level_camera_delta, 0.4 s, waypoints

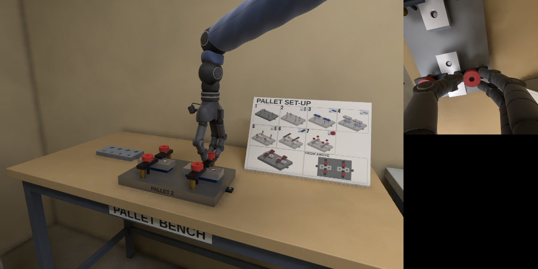R 29 278 794, 0 100 0, 61 0 79, 29, tips 0 -26 176, 15 25 178, -15 25 178. Base. Camera 1239, 0 26 97, 100 -1 0

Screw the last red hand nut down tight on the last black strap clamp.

R499499500501501501509t500495500i500504500m500504500 B500500500
